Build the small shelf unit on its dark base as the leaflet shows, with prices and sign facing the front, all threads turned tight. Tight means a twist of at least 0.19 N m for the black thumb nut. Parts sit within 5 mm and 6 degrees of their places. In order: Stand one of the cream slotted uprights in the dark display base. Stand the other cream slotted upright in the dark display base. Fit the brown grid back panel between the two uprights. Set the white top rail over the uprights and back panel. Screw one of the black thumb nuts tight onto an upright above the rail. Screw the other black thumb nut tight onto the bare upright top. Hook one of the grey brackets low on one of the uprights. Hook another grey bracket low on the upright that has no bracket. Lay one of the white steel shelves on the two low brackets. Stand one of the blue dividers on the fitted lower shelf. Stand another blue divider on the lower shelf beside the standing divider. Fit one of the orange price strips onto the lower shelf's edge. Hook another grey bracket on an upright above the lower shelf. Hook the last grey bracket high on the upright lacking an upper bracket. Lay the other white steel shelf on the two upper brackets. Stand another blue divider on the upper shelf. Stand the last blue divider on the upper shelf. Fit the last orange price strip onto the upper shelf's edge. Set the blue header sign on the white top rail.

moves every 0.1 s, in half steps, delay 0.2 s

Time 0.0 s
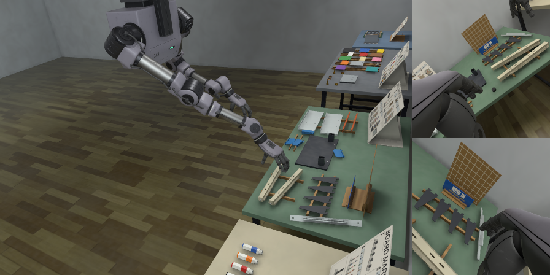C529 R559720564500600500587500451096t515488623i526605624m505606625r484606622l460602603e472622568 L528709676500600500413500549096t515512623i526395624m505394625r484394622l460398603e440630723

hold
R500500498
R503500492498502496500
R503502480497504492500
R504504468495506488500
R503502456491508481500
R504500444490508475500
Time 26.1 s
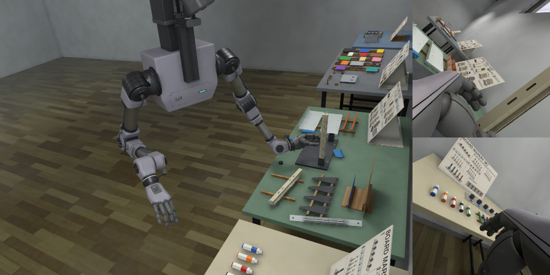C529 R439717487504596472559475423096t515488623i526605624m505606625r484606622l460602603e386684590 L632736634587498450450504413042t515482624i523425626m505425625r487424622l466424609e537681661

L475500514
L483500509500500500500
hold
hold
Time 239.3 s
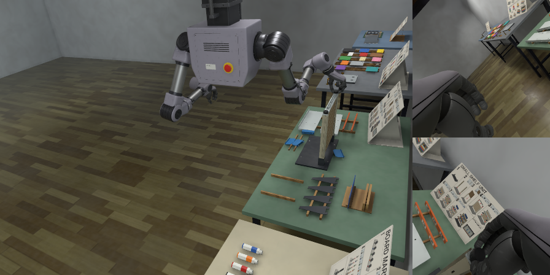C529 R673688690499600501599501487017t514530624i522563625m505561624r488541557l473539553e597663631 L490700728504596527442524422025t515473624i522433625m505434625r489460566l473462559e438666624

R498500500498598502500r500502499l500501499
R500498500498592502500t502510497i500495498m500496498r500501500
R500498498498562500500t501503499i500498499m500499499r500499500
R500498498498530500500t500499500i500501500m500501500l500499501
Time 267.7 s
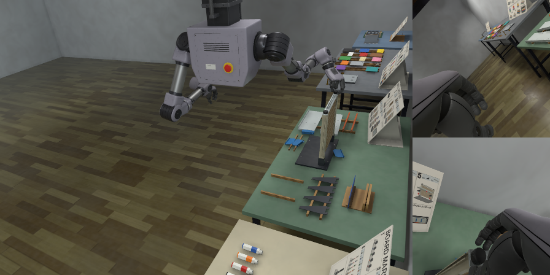C529 R673689691500600501547501412034t514522624i523571625m505572625r488541560l473538555e605642653 L490700728504596527442524422025t515473624i522433625m505434625r489460566l473462559e438666625

R498500494500452500500r500500502
R498500496500448500500l500500501
R500500498500432500500r500500501
R500502500500412500500
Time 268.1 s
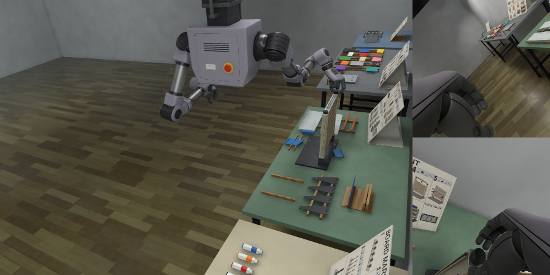C529 R673688691499600501565501424035t515522624i523572625m505572626r489540565l473537559e602648649 L490700728504596527442524422025t515473624i522433625m505434625r489460566l473462559e438666625

R500502498500398498500
R498500500500394498500
R500500502502396500500
R500500500502394500500
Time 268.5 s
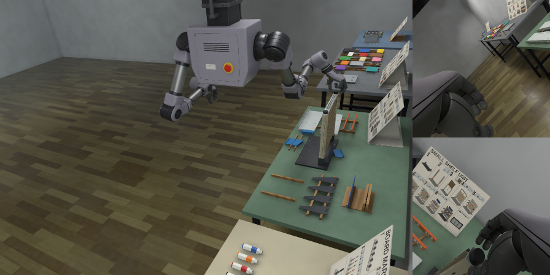C529 R673689690499600500597501475035t515522624i523572625m505572626r489540566l473537559e597660636 L490700728504596527442524422025t515473624i522433625m505434625r489460566l473462559e438666625

R500500500502394500500
R500500502500392500500
R500500502500394502500
R500500500502396502500
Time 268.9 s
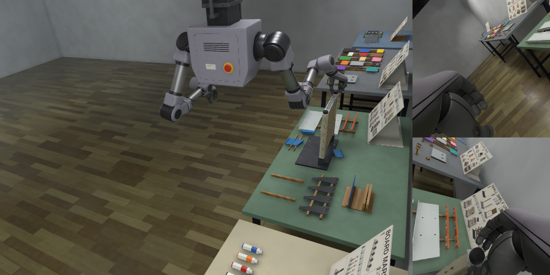C529 R672689691500600499587500549035t515522624i523572625m505572626r489540566l473537559e601666620 L490700728504596527442524422025t515473624i522433625m505434625r489460566l473462559e438666625

R500500500502394502500
R500498500502396502500
R500498500502424502500
R500498500502464502500
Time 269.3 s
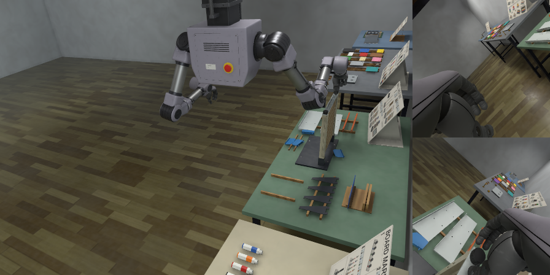C529 R672689691501600499528501596035t515522624i523572625m505572626r489540566l473537559e615661609 L490700728504596527442524422025t515473624i522433625m505434625r489460566l473462559e438666625

hold
Ri500499500m500499500
R502500500t500503500i500496500m500495500
Rt500504500i500495500m500494500
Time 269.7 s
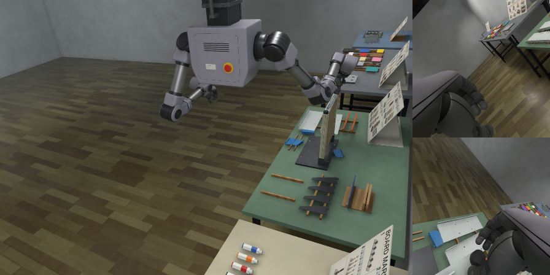C529 R672688691501600500494500600035t515522624i523572625m505572626r489540566l473537559e621656610 L490700728504596527442524422025t515473624i522433625m505434625r489460566l473462559e438666625

Rt500504500i500495500m500494500
Rt500503500i500495500m500494500
Rt500503500i500495500m500494500
Rt500503500i500495500m500494500
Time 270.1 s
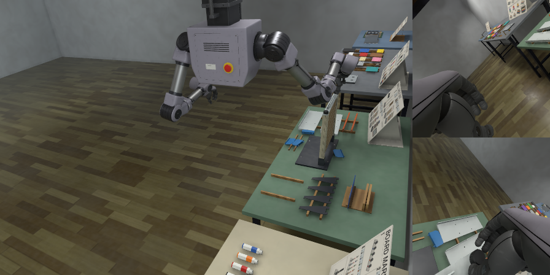C529 R672688691500600500494500600027t515525624i522567625m505566626r489540566l473537559e621656610 L490700728504596527442524422025t515473624i522433625m505434625r489460566l473462559e438666625

Rt500504500i500495500m500494500
Rt500499500i500495500m500499499
Rt500504499i500498499m500497498
Rt501512497i500496498m500494497r500500498l500501498
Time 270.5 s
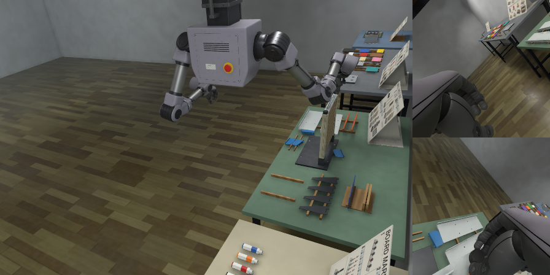C529 R672688691500600500494500600019t515526625i522561626m505560626r489540566l473537559e621656610 L490700728504596527442524422025t515473624i522433625m505434625r489460566l473462559e438666625

Rt502517496i500494498m500492497r500500497l500500497
Rt501513497m500493497r500500497
Rt501513497m500492497r500500497l500500498
Rr500500497l500500498
Rr500500497l500500498
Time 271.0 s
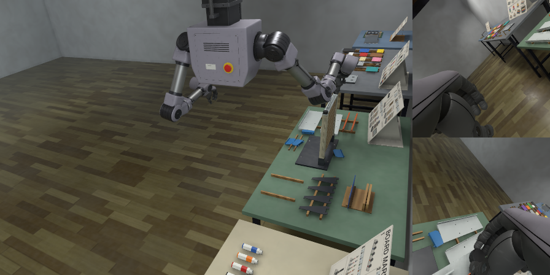C529 R672688691500600500494500600017t515528624i522561625m505560625r489540563l473537557e621656610 L490700728504596527442524422025t515473624i522433625m505434625r489460566l473462559e438666625

Rm500493497r500500497l500500498
R500500500500502500500r500501497l500501498
R500500500500532500500t502521493i499490496m500489495l500501498
R500500500500574500500t502523493i499489496m500488495r500501498l500501498
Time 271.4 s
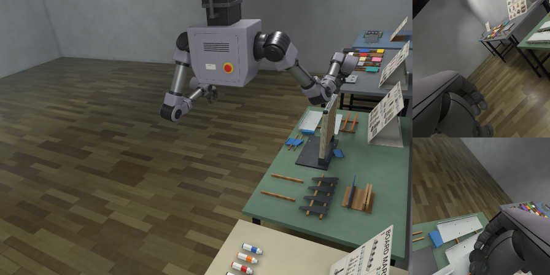C529 R672688691500600500494500600017t515528624i522561625m505560626r489540559l473538554e621656610 L490700728504596527442524422025t515473624i522433625m505434625r489460566l473462559e438666625

R498500500500570500500t503525492i499488496m500487494r500501498
R498500500500536500500t506528490i499488496m500484493l500501499
Rt509531488i499486495m500482492r500501499
Rt511533487m500481491r500501500l500501499
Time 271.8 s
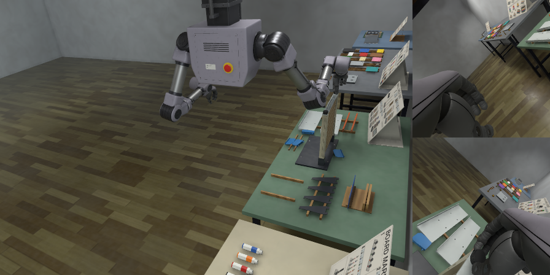C529 R672689691500600500532500595016t510529624i522559625m505560626r488542556l473539552e615661609 L490700728504596527442524422025t515473624i522433625m505434625r489460566l473462559e438666625

R500500500r500501500
hold
R500500498500502500500
R500500498500534500500
R502500498500576500500t512533486
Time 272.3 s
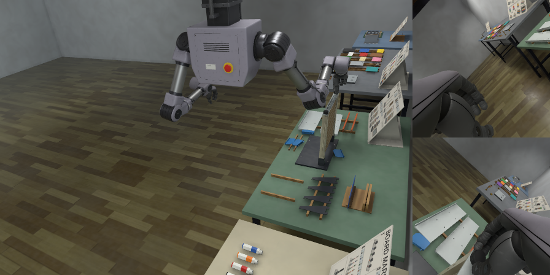C529 R672688691500600500533500594016t510529624i521559625m505560626r488543556l472540551e615661609 L490700728504596527442524422025t515473624i522433625m505434625r489460566l473462559e438666625

R498500500500572500500
R500500498498536500500
Rt503528488i499491496m500478488
Rt496513494i499490496m500481491
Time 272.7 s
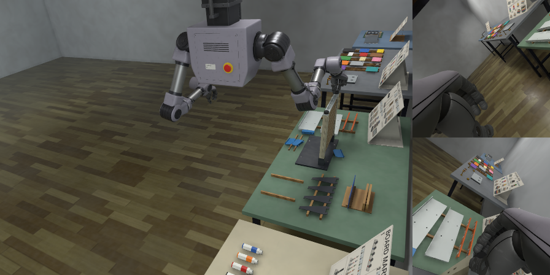C529 R672688692500600501567499575003t521539622i521553623m505561626r488543556l472540551e607665613 L490699728503596528442524422025t515473624i522433625m505434625r489460566l473462559e438666624

hold
Rt495507497i499493497m500486493r500500501l500500501
Rt494492503i500504500m500499497r500499505l500499504
Rt492477505i501511500m500512499r500497507l500499504
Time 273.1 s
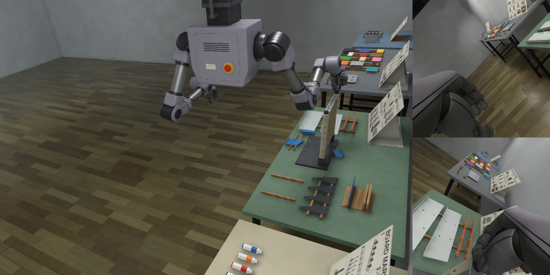C529 R672688692500600501568499573000t523548618i521555624m505558626r488543556l472540551e606665614 L490699728504596527442525422025t515473624i522433625m505434625r489460566l473462559e438666625

Rt492474506i501512501m500513500r500499506l501498506
Rt490469506i501513501m500513501r500499505l500498506
Rt489466506i501508501m500506501r500499504
Rt488468503m500502500
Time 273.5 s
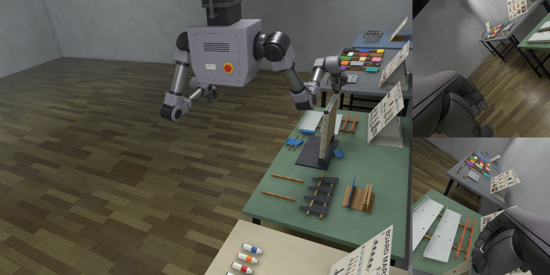C529 R672688693500600501568499573010t522543619i522566625m505569625r489541563l473538557e606665614 L490699729504596528442525422025t515473624i522433625m505434625r489460566l473462559e438666625

Rt496490501r500500501
Rt502505500
Rt504511500
hold
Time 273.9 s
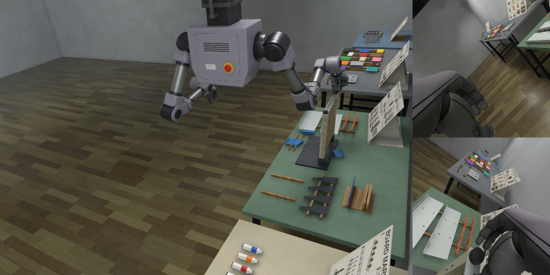C529 R672688691500600500568500573047t511511624i523572626m505573625r489540566l473537560e607665613 L491700728504596527442524422025t515473624i522433625m505434625r489460566l473462559e438666625

hold
hold
R500500502500460500500
R500500502500422500500
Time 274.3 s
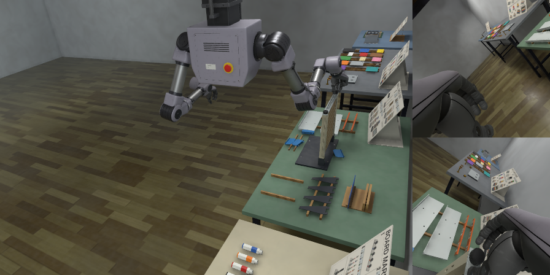C529 R672688691500600500568500573037t515521624i523572626m505573625r489540566l473537560e607665614 L490700728504596527442524422025t515473624i522433625m505434625r489460566l473462559e438666625

R502498500500406500500
R500498500502404500500
R498498502502402500500
R498498500502408500500
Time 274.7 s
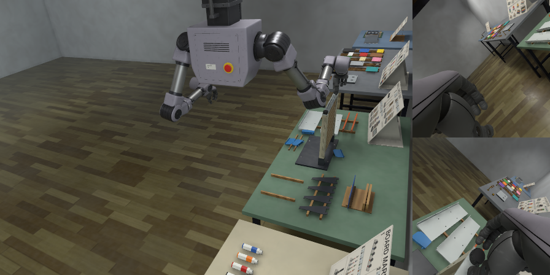C529 R672689691500600499522501597036t515521624i523572626m505573625r489540566l473537560e615661609 L491700728504596527442524422025t515473624i522433625m505434625r489460566l473462559e438666625

R500498502502440502500
hold
R498500500
Ri500498500m500498500
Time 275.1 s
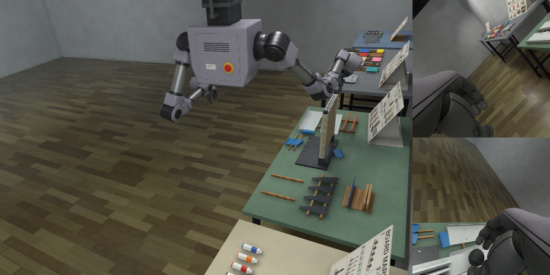C529 R672688691500600500470500595036t515521624i523572626m505573625r489540566l473537560e624653614 L491700728504596527442524422025t515473624i522433625m505434625r489460566l473462559e438666625

Rt500504500i499494500m500495500
Rm500495500
Rt500504500i499494500m500495500
Rt500504500i499494500m500495500
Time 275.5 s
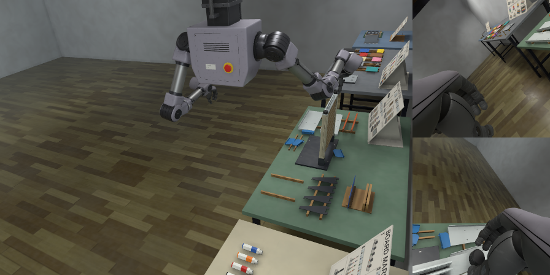C529 R672688691500600500470500595031t515523624i522569626m505570625r489540566l473537560e624652614 L490700728504596527442524422025t515473624i522433625m505434625r489460566l473462559e438666625

Rt500504500i499494500m500495500
Rt500499500i499494500m500495500
Ri500498500m500495500
Rm500495500
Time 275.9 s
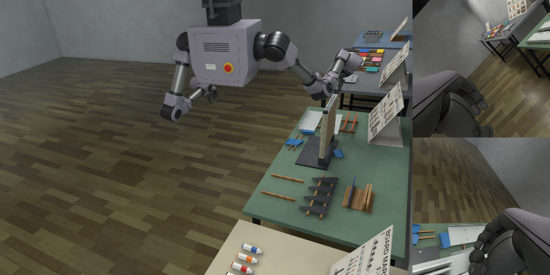C529 R672688691500600500470500596021t515526624i522562626m505563625r489540566l473537560e624652614 L490700728504596527442524422025t515473624i522433625m505434625r489460566l473462559e438666625

Ri500500499m500495500
Rt500504499i500496499m500498499
Rt501511498i499493498m500496498r500500498l500501498
Rt501517496i499491497m500494496r500500497l500500497
Rt501514497i499493498m500494497r500500497
Rr500500497l500500498
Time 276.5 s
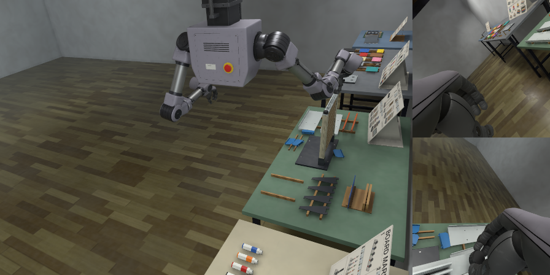C529 R672688691500600500470500595018t515525624i521559625m505559625r489540565l473538559e624652614 L490700728504596527442524422025t515473624i522433625m505434625r489460566l473462559e438666625

Rt502513497r500500497l500500498
Rr500500497l500500498
hold
Rr500501497l500500498
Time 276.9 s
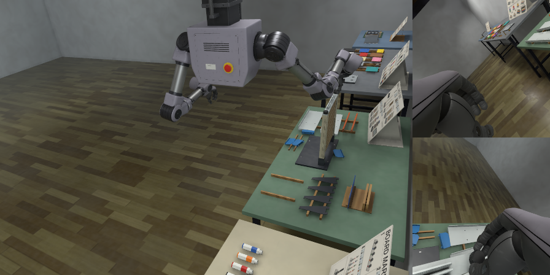C529 R672688691500600500470500595018t514526624i521559625m505559625r489540561l473537556e624652614 L490700728504596527442524422025t515473624i522433625m505434625r489460566l473462559e438666625

R500500500500506500500t502515496i499491497m500493497l500501498
R502500498500544500500t503522494i499488496m500490496r500501498l500501498
R502500498500578500500t503523493m500490495r500501498l500501498
R500500500500562500500t504524493i499488496m500488495
Rt506525492i499488496m500486494r500501499l500501499
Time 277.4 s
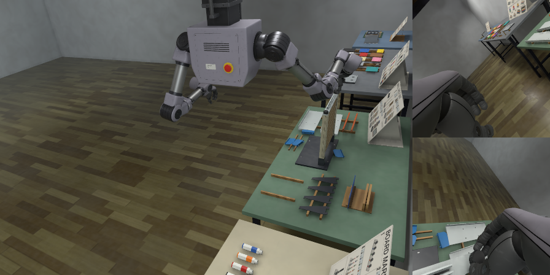C529 R672688691500600500482500598017t514526624i521558625m505559625r488541558l473538553e623654612 L491700728504596527442524422025t515473624i522433625m505434625r489460566l473462559e438666625

Rt508528490i499487495m500484493l500501499
Rt509532488i499486494m500483492l500501499
R500500500500508500500t509533487i499485493m500483491l500501499
R500500498500546500500
